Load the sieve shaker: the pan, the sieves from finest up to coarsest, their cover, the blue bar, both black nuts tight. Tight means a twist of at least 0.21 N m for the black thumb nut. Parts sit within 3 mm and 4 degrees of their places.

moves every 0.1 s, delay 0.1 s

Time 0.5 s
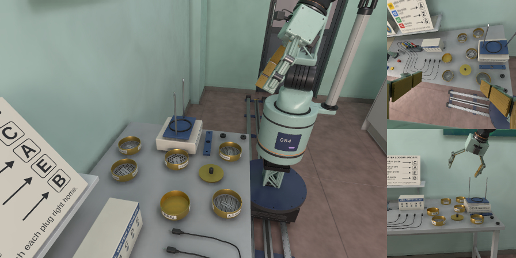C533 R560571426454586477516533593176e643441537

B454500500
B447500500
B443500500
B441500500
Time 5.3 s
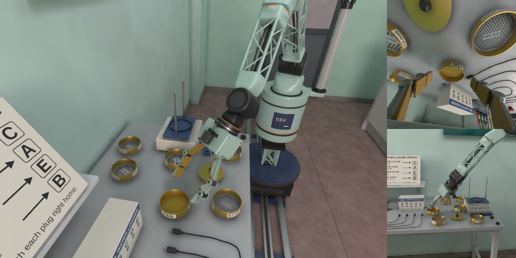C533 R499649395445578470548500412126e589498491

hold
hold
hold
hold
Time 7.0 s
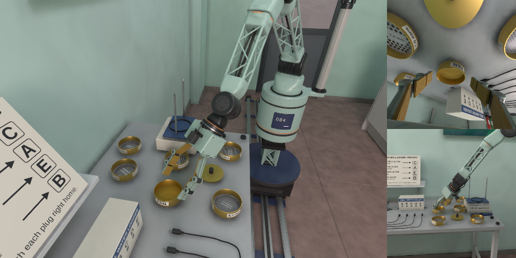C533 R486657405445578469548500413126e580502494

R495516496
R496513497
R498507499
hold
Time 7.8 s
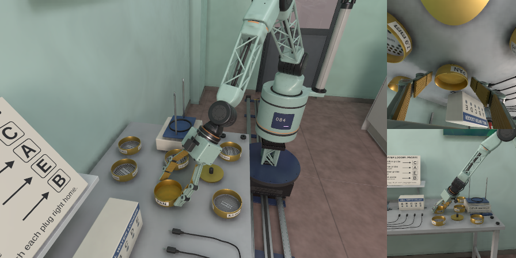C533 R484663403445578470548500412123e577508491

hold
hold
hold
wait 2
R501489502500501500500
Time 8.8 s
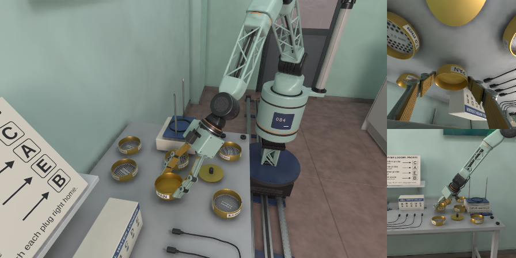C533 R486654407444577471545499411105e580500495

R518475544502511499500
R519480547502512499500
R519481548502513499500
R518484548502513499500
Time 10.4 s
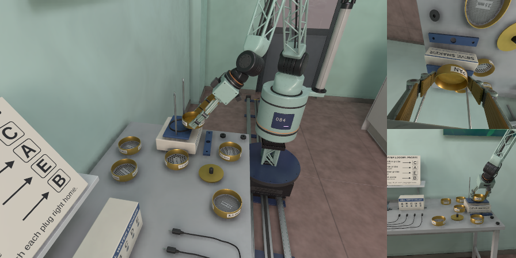C533 R508634486438578510482499402105e599468526

hold
hold
hold
R491500502
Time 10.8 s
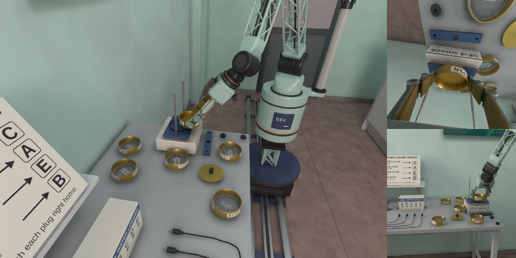C533 R505634488439578512480500402105e597469526

R482500503
R477501504
R478501504
R481504503
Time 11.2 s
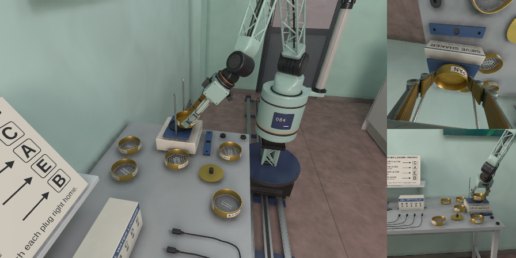C533 R499635489439578513480500402105e593470527

R488508502
R494508501
R499508500
R501507500
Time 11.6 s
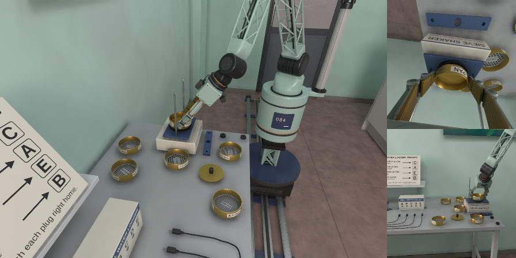C533 R493638490439578512480500402105e589473526

R501506500
hold
R500501500
hold
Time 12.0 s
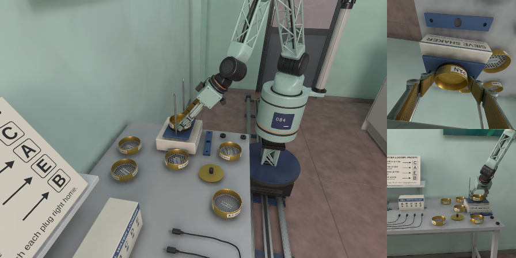C533 R493640490438578512480500402105e588474525

hold
R500502500500500500510
R500502500500500500508
hold
hold
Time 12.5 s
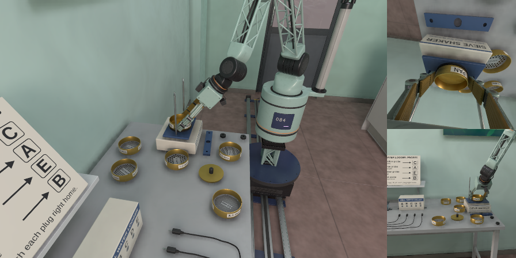C533 R493640490438578512480500402113e588474524

hold
hold
R509491497
R517481492
R513470483
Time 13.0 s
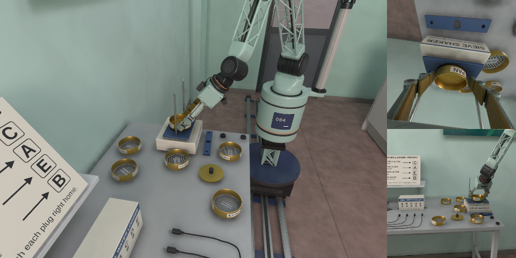C533 R495638489438578512480500402113e589473525

R499465476500502499500
R480465476500503499500
R463469480500504500500
R452476485500505500500
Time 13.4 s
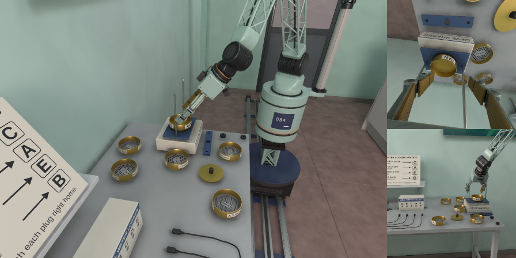C533 R492623480439578514478500403113e596469527

R450478489500504501500
R448481491500504502500
R446486491500505502500
R446494487500507502500
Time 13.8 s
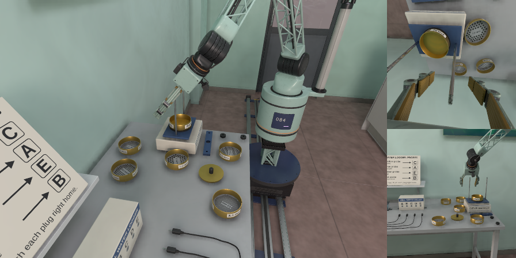C533 R470614475442579519470501405113e587474525

R447503485499508503500
R453518484500507504500
R460532487500506504500
R470544491500504504500
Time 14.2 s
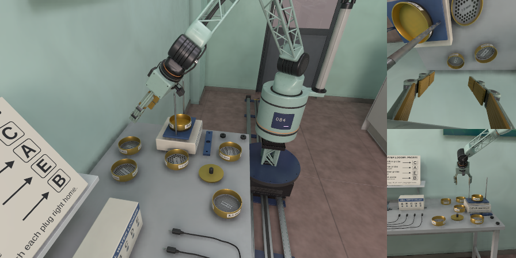C533 R449618468445580526458501409113e572488517

R479550499500502504500
R486551503
R490548506499499502513
R493537506499498502500
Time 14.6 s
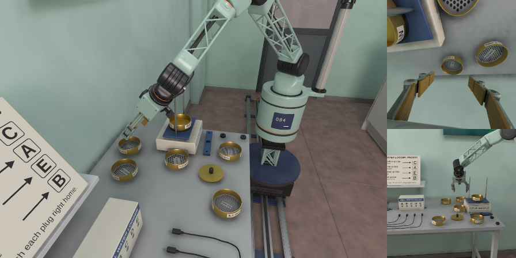C533 R441640468445578529454501411113e560504509

R494524505
R497511503
hold
hold
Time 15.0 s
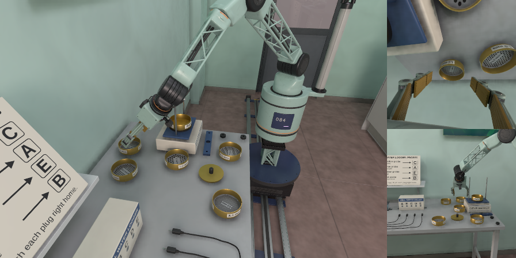C533 R439648470444578528456500410126e556510508

R500501500
hold
hold
hold
R496507502
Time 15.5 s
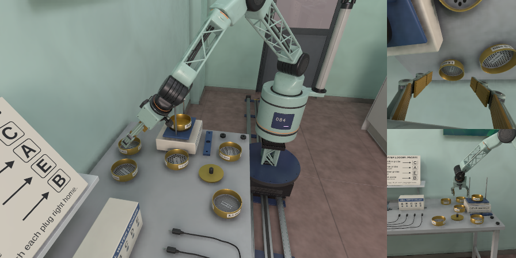C533 R439648470443578528456500410126e556510508

R492515504
R489521506
R490521505500500500500
R491519504
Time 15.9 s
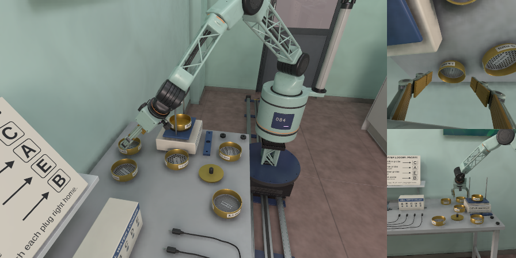C533 R436654471444578528456500410126e553514507

R492517503
R494514503
R496511502
hold
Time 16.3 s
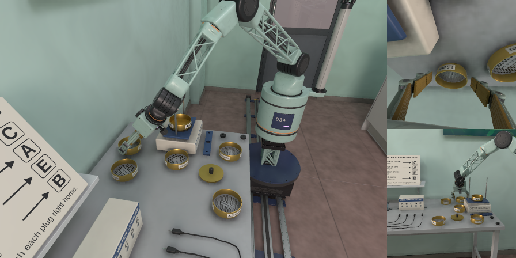C533 R432662473444578528456500410126e549519507

R499502501
hold
R500500500500500500466
hold
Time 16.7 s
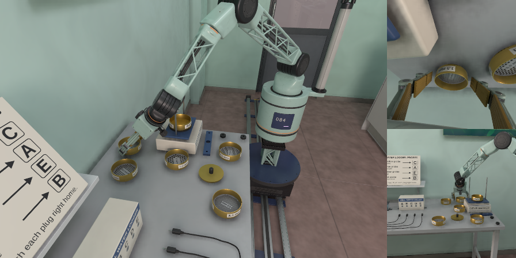C533 R432663473444578528456500410126e548520507

hold
hold
hold
hold
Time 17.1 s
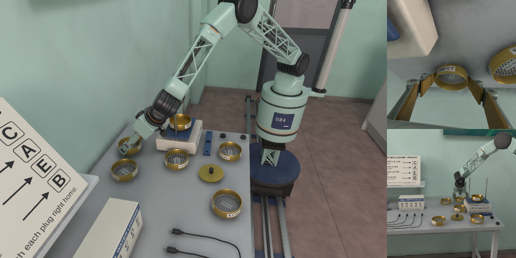C533 R432663473444578528456500410105e548520507

hold
hold
R500488500
R501474500
R503459501500501499500
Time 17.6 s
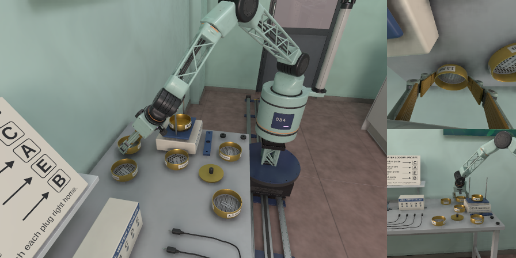C533 R431662473443578528456500410105e548519507

R505451501500502499500
R508447502500502500500
R511447504
R515450506
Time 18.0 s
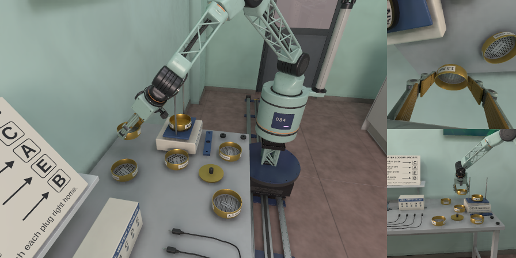C533 R435638474444578528455499411105e555507512

R520451507
R525453509501500499500
R528456510501499499500
R530458512501499499500
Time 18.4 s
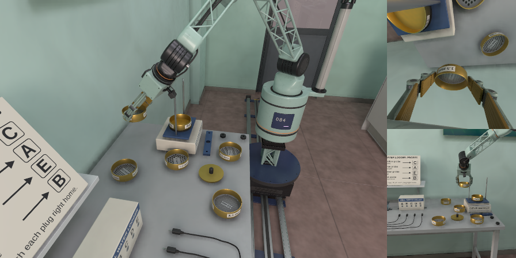C533 R444618478443578527456499410105e566491519

R533460513501498499500
R535462514501498499500
R537464514501498498500
R539466513501498498500
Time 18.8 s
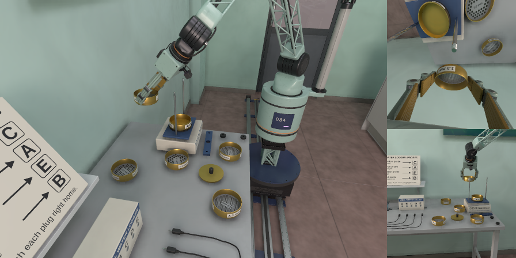C533 R459600483441577524460499408105e581475529

R541469512501497498500
R544472510501496499500
R546477509501496498500
R550486506501496498500
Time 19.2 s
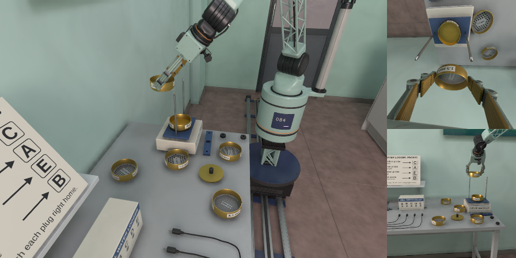C533 R477587488439577520467499406105e598462540

R551497504501496498500
R546514500501496498500
R539530498501496498500
R530542496501497498500
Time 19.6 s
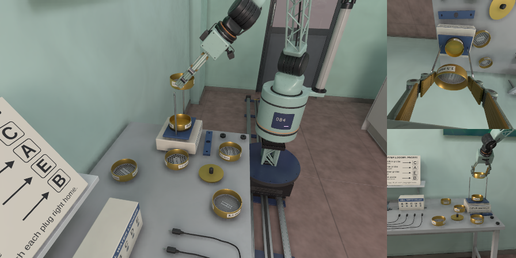C533 R498589489438577516474499403105e612454547

R524547495500497498500
R518551496500497497500
R514551497
R507549498499498498500
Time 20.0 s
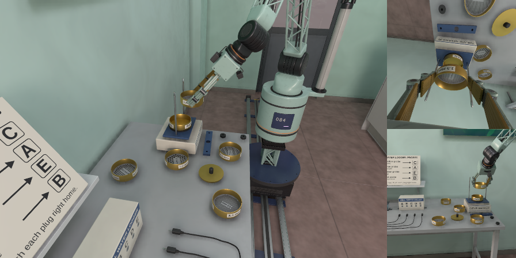C533 R508610487438577514478500402105e611458540

R499544500499497499500
R492530502
R489515503
R493504503
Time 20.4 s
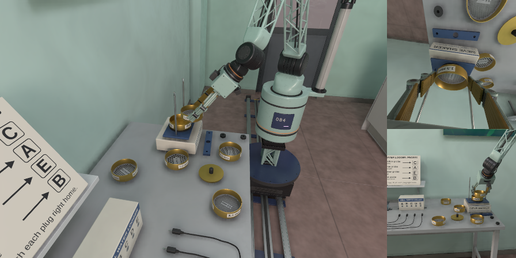C533 R506626487438577513480500402105e603464530

R497500501
hold
hold
R492500502
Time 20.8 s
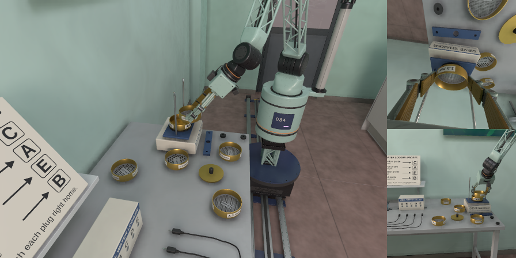C533 R505627488439578512481500402105e601465531

R482501503
R477502504
R477501504
R482503504
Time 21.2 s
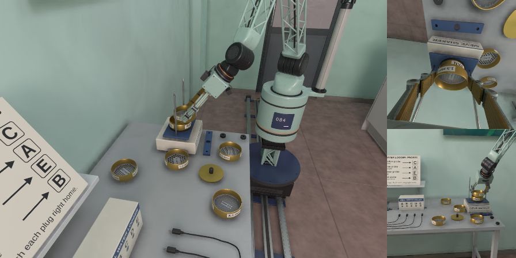C533 R497628489439578512480500402105e597466531

R488507502
R495508501
R499509500
R500507500
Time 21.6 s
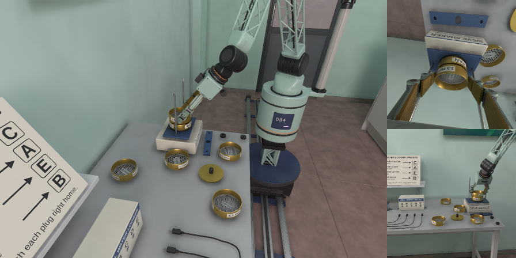C533 R493631490439578512481500402105e592469530

R500506500
hold
hold
hold
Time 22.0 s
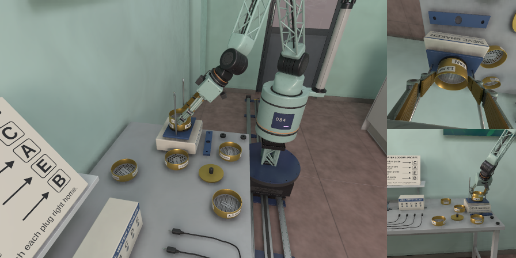C533 R493632490438578512481500402105e591470529

R500500500500500500500
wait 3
R500500500500500500510
R500500500500500500508
hold
hold
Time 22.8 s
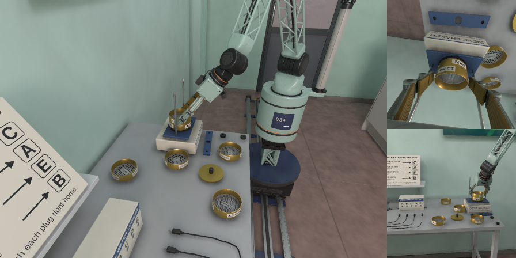C533 R493632490438578512481500402114e591470529

hold
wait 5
R510495498
R521489496500499500500
R534483492500497500500
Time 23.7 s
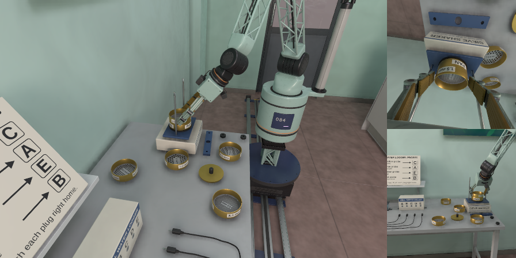C533 R494632490438578512481500402113e593469529

R543485490500495499500
R549491487500491498500
R549500486500487497500
R549508485500485497500
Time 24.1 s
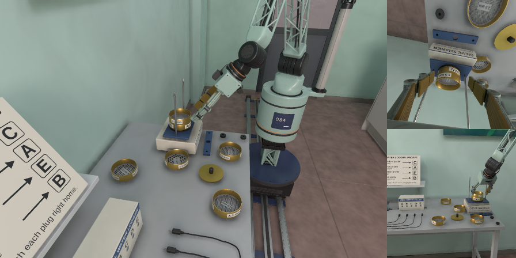C533 R512625485437578506489500401113e606462532

R549511485500484497500
R548516485501482496500
R547518485501481495513
R547520484501481495500
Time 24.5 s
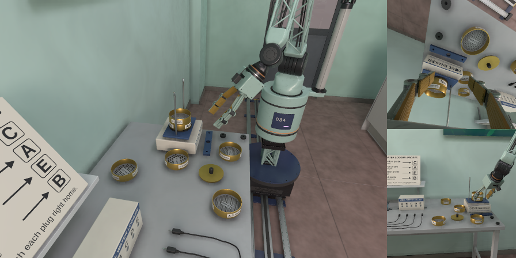C533 R533630478439579492514501401113e615459533

R546523484500481495500
R539526485500483495500
R531527486500485496500
R518525489500490497500
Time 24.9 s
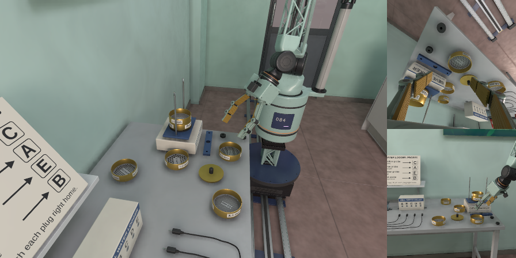C533 R552639471446581478540501408126e618460528

R506520494
R500511498
R499503499500499498500
hold
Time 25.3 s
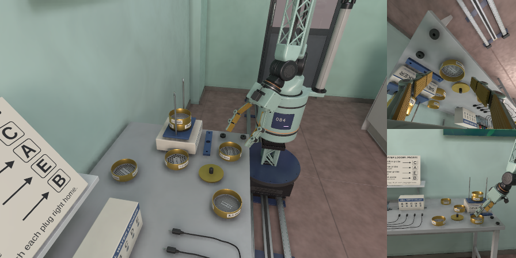C533 R557648468450582474548501412126e615465521

hold
R497508498
R493516496
R490522494
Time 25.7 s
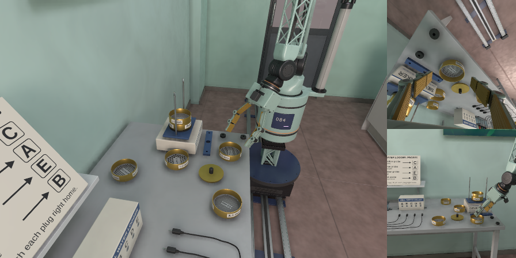C533 R556648468451583473548500412126e614465520

R491521495
R492520495
R493517496
R495514497
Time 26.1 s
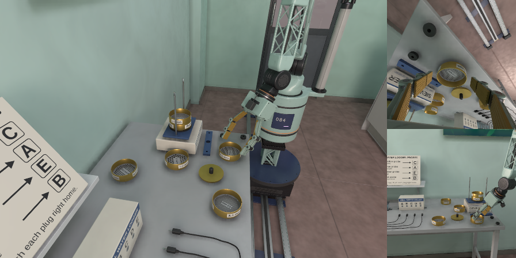C533 R552658466451583474548501412126e607473512

R497511498
R498506499
hold
hold
